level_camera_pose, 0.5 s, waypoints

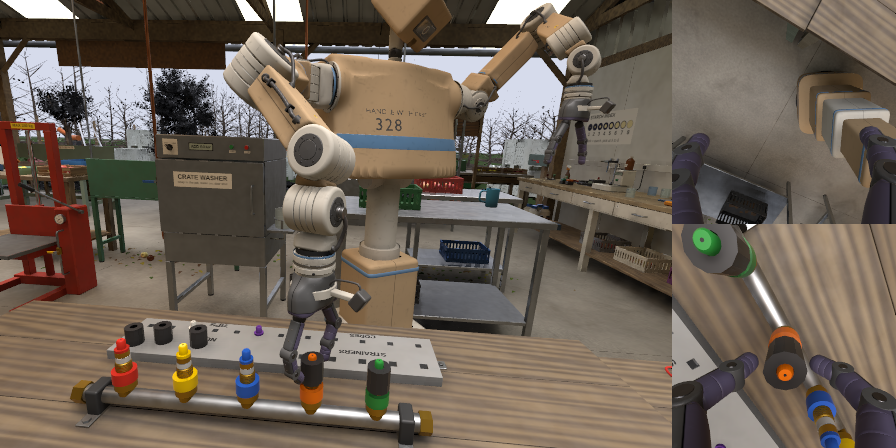R -24 320 449, 0 100 0, -57 0 -82, 44, tips 0 -30 146, 0 30 147. L 603 14 904, 0 100 0, -90 0 -44, 126, tips 0 75 146, 0 -74 147. Base. Camera 1275, 1 23 97, 100 -4 0
R494580362500600500443500418044t500500500i500500500 L651504476500600500410500456126t500500500i500500500 B500500500

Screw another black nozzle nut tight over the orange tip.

R494580362500600500443500418033t500505501i500494500
